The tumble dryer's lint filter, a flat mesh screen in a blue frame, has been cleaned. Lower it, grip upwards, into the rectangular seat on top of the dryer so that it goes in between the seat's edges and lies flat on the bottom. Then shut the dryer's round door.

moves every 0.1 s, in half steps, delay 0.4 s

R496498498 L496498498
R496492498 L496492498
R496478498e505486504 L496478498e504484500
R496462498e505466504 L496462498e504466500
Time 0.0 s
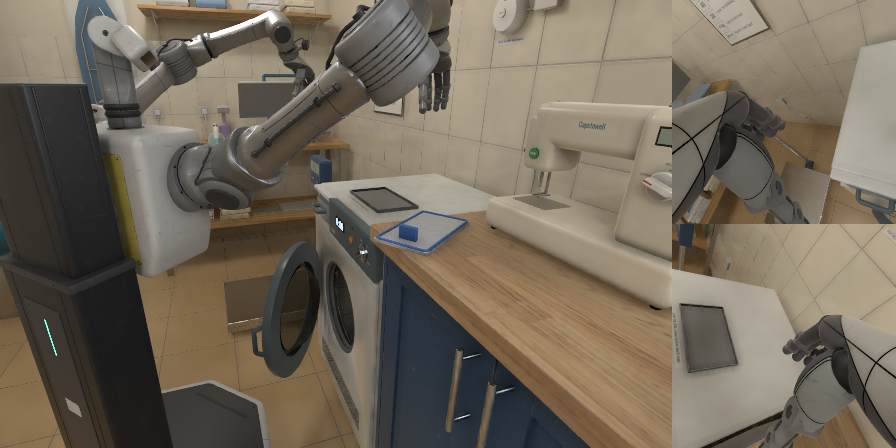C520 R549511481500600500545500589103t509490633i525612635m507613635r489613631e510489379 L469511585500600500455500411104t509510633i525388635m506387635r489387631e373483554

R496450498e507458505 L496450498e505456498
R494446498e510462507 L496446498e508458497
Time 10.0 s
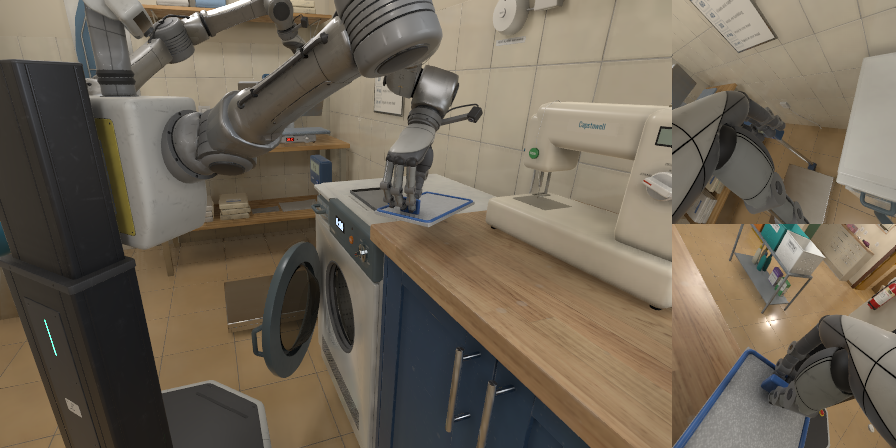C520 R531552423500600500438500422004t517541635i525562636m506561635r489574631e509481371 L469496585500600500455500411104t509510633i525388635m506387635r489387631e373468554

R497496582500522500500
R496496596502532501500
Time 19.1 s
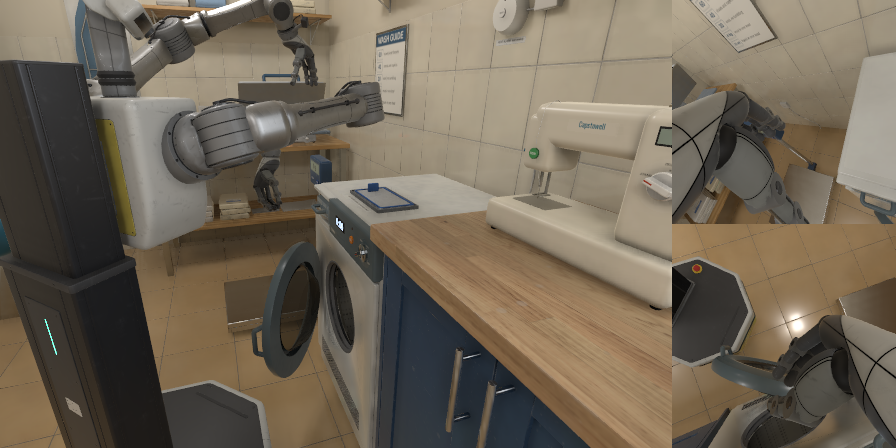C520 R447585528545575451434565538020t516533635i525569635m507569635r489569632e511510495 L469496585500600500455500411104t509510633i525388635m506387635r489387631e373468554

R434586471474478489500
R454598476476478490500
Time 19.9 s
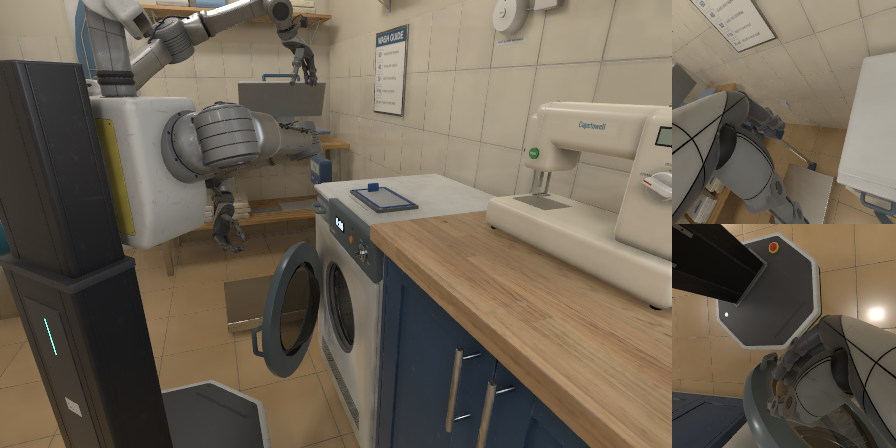C520 R419617516574541447444581485020t516533635i525569635m507569635r489569632e470536519 L468496585500600500455500411104t509510633i525388635m506387635r489387631e373467554

R533556488
R541540485
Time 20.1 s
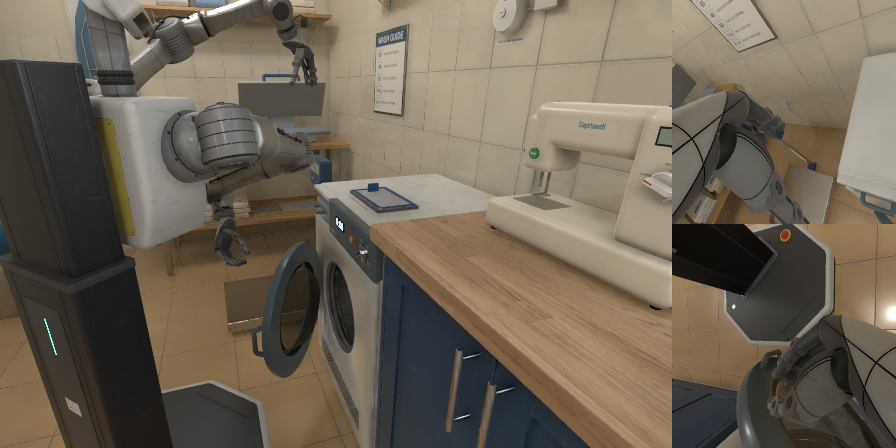C520 R421628516578535448447582477020t516533635i525569635m507569635r489569632e465544519 L468496585500600500455500411104t509510633i525388635m506387635r489387631e373467554

R547524481
R547510477501496503500
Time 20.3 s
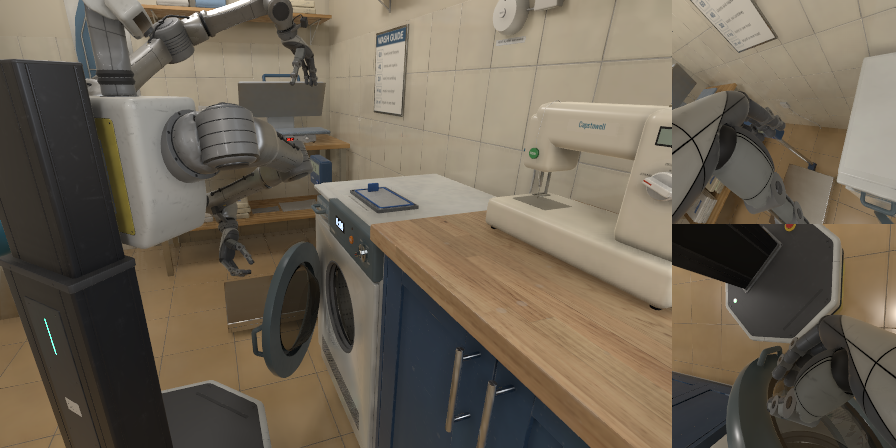C520 R424636515579533449449582474020t516533635i525569635m507569635r489569632e463550518 L468496585500600500455500411104t509510633i525388635m506387635r489387631e373467554

R545502476501492503500
R545498476500492500500e535486494
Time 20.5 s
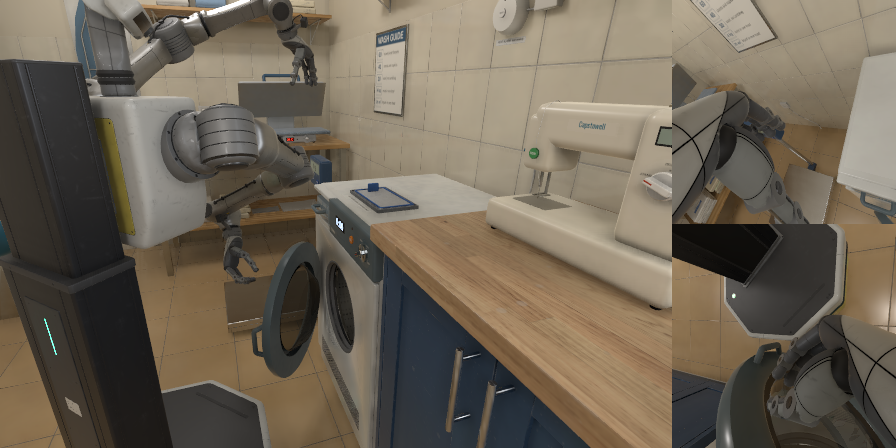C520 R428641514580533450449582473020t516533635i525569635m507569635r489569632e463554516 L468496585500600500455500411104t509510633i525388635m506387635r489387631e373467554

R545498476500492500500
R552498476500490500500
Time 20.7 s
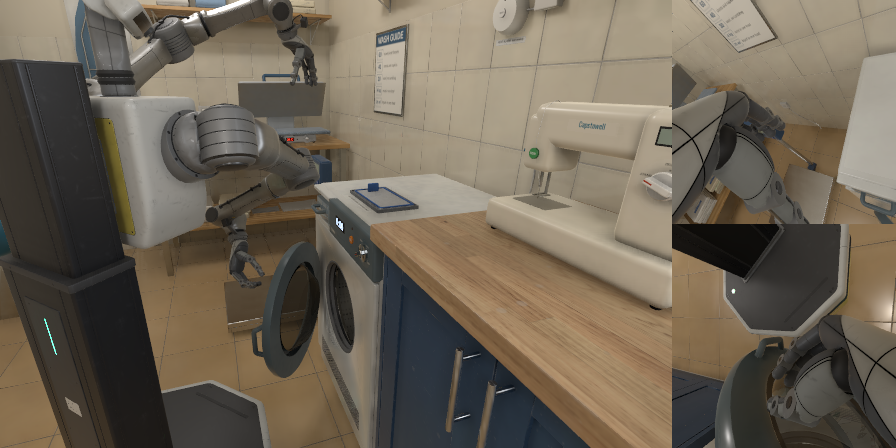C520 R433644512580534450449582473020t516533635i525569635m507569635r489569632e467556515 L468496585500600500455500411104t509510633i525388635m506387635r489387631e373467554

R563500475500490500500
R574500475500488500500t500499499
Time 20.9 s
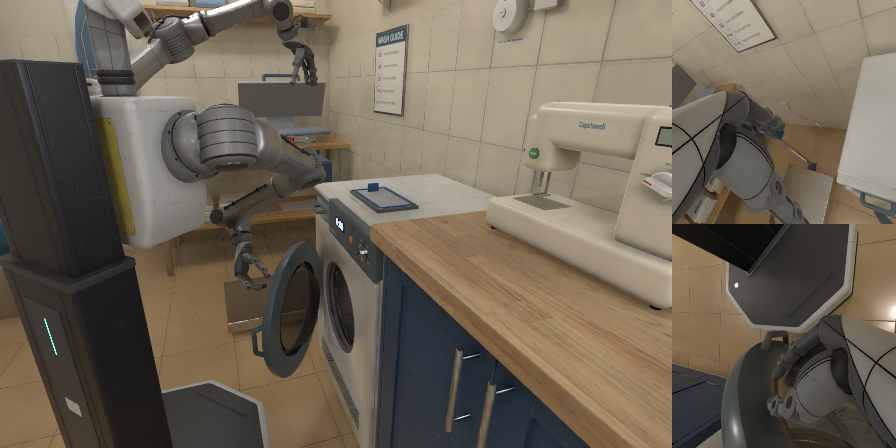C520 R438644510581535453449581472020t516533635i525569635m507569635r489569632e472555513 L468496585500600500455500411104t509510633i525388635m506387635r489387631e373467554

R585498476500484500500
R592498479501484498500
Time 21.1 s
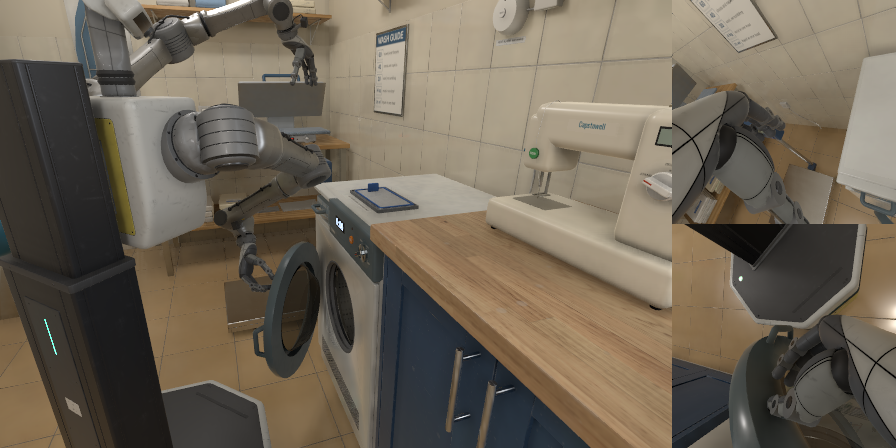C520 R441644508582534455450581470019t516533635i525569635m507569635r489569632e475553513 L468496585500600500455500411104t509510633i525388635m506387635r489387631e373467554

R592498483501484498500t500499500e553476477
R589498491498484499500e545474480
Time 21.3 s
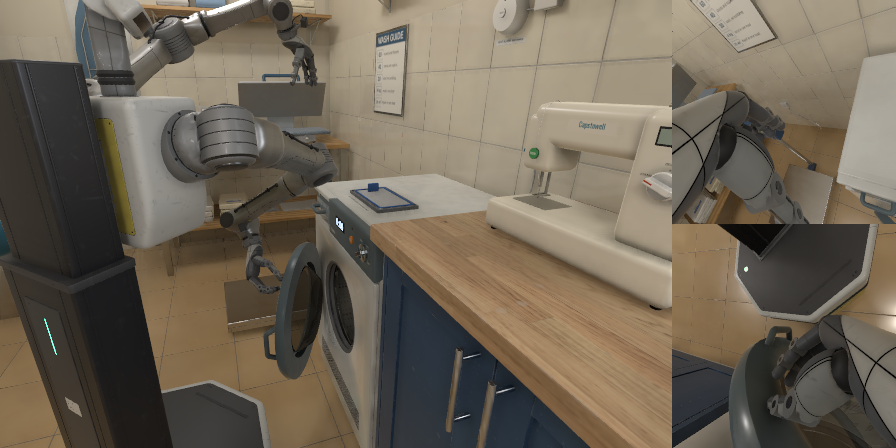C520 R450644505584535459451581468020t516533635i525569635m507569635r489569632e480552511 L468496585500600500455500411104t509510633i525388635m506387635r489387631e373467554

R585498495498486499500
R572498500500488500500
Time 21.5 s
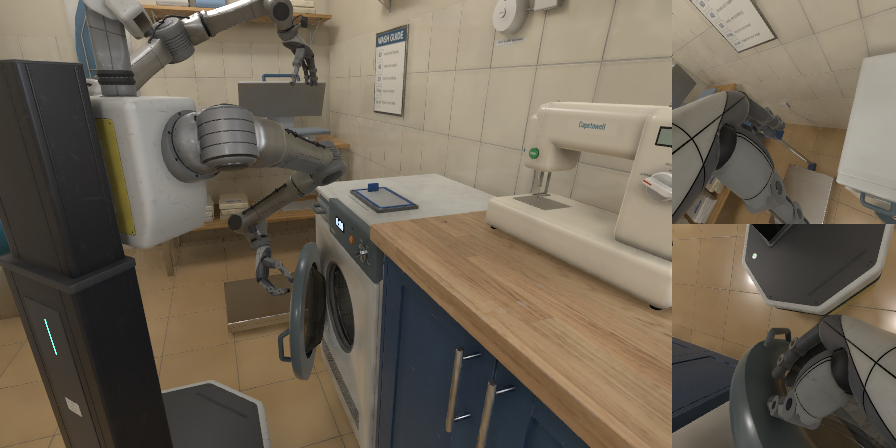C520 R459644503587535464453581465020t516533634i525569635m507569635r489569632e487550509 L468496585500600500455500411104t509510633i525388635m506387635r489387631e373467554

R556498500500490500500
R542498503500492500500
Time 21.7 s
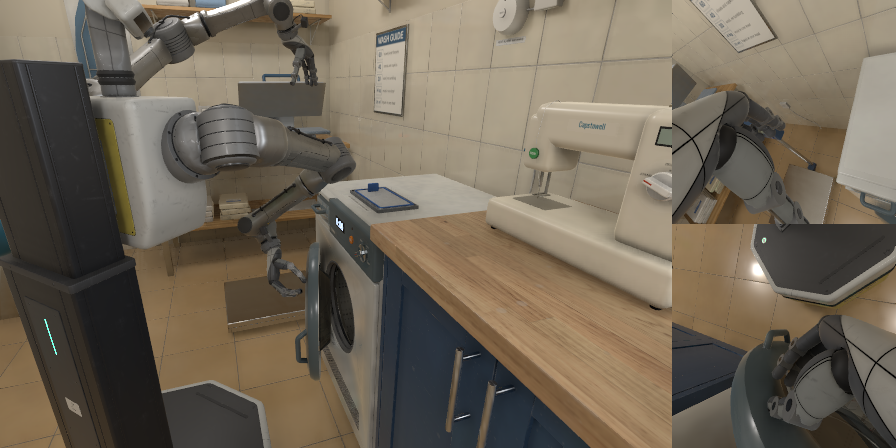C520 R469644502589534469456582463020t516533634i525569635m507569635r489569632e493547507 L468496585500600500455500411104t509510633i525388635m506387635r489387631e373467554

R532498503501494498500
R525498502501494498500
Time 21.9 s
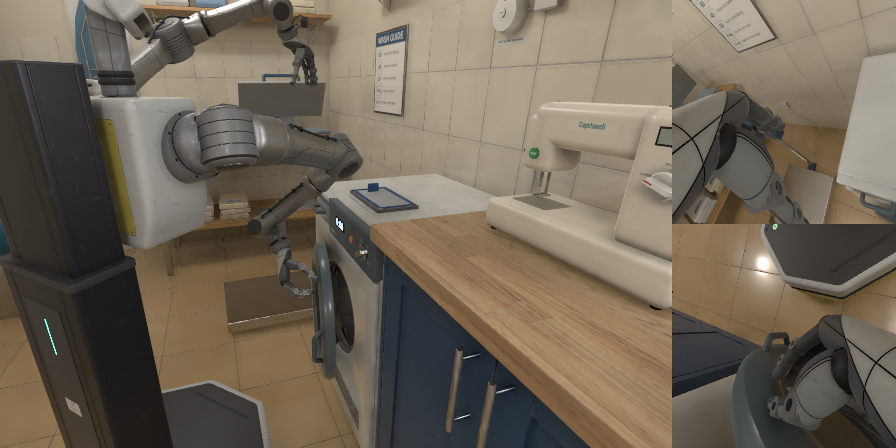C520 R478644502590534473457581460020t516532634i525569635m507569635r489569632e497545504 L468496585500600500455500411104t509510633i525388635m506387635r489387631e373467554

R521498502
R518498503500496500500
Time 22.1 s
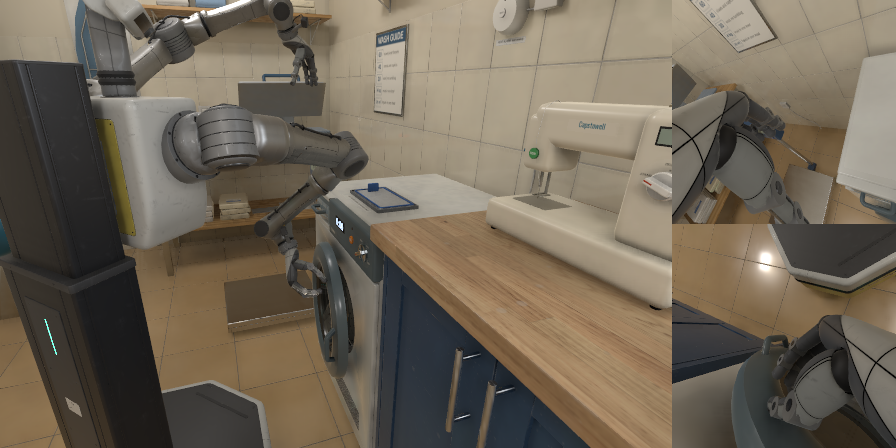C520 R484644502591534476459581459020t516532634i525569635m507569635r489569632e500543502 L469496585500600500455500411104t509510633i525388635m506387635r489387631e373467554

R521498502
R525500502500498500500t499495502
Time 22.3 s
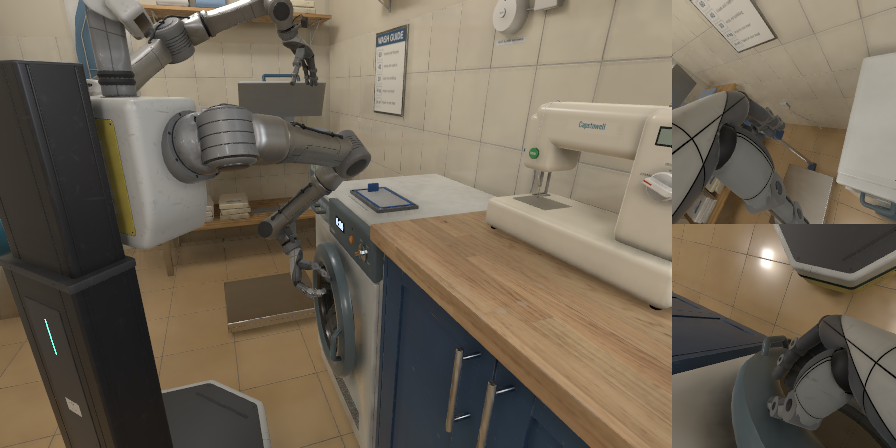C520 R487644503591534478460581458020t516532634i525569635m507569635r489569632e502542501 L469496585500600500455500411104t509510633i525388635m506387635r489387631e373467554

R527500503t498491503
R523502501t497487504 L501500498
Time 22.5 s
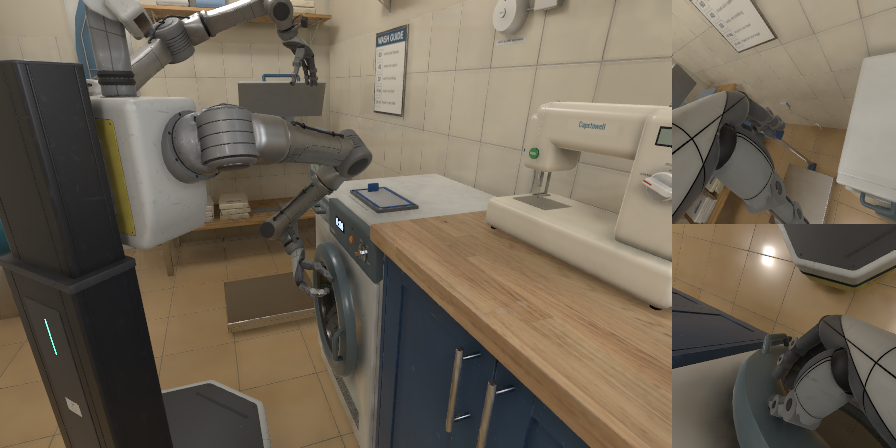C520 R488644503592534479460581458018t516534633i525569635m507569635r489569632e503542501 L469496585500600500455500411104t509510633i525388635m506387635r489387631e373467554

Rt497482505
Rt496478505
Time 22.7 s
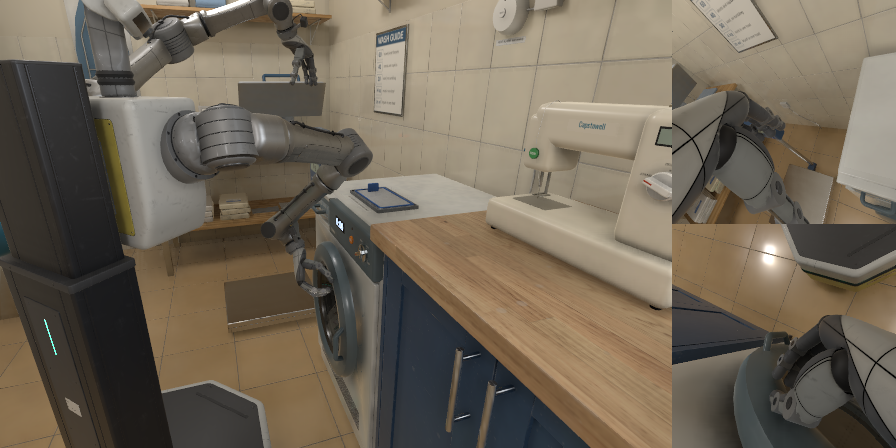C520 R490643504592534481461581457013t517540632i525569635m507569635r489569632e503541501 L468496585500600500455500411104t509510633i525388635m506387635r489387631e373467554

Rt496476506
R519502502t495473506
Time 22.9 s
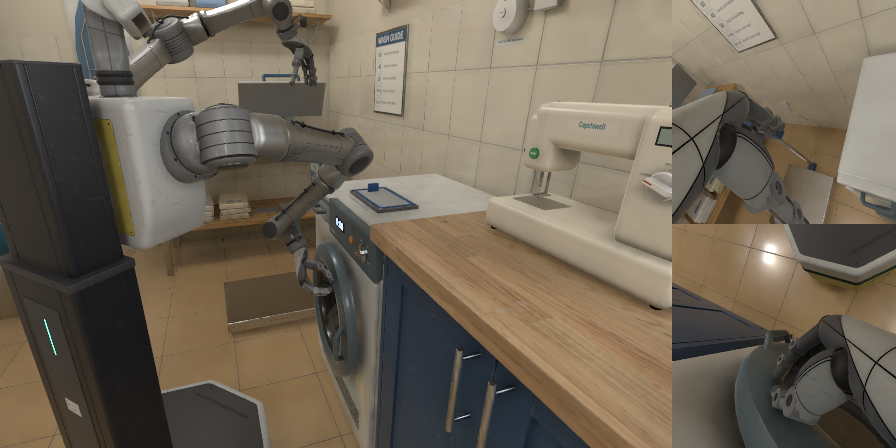C520 R491643504592534481461581457008t518544631i525569635m507569635r489569632e504541500 L468496585500600500455500411104t509510633i525388635m506387635r489387631e373468554

R529502504t495471506
R538500508t494468505
R531500505t495474503
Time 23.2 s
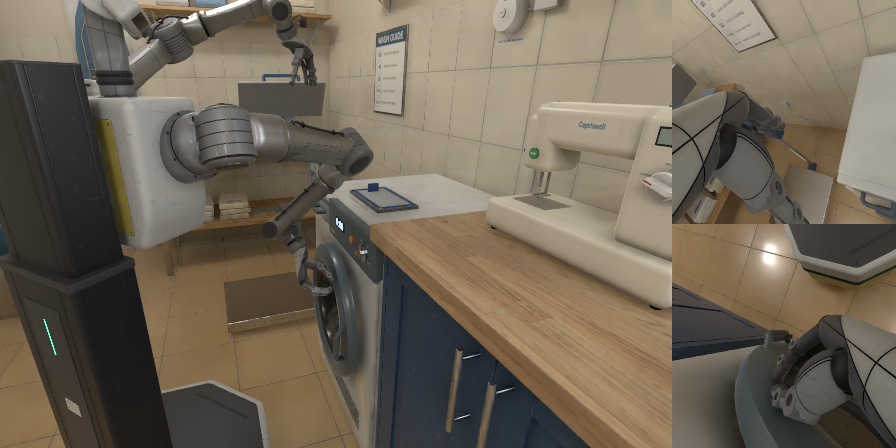C520 R491643504592534481461581457008t518545630i525569635m507569635r489569632e504541500 L468496585500600500455500411104t509510633i525388635m506387635r489387631e373468554

Rt495470504
Rt494467505
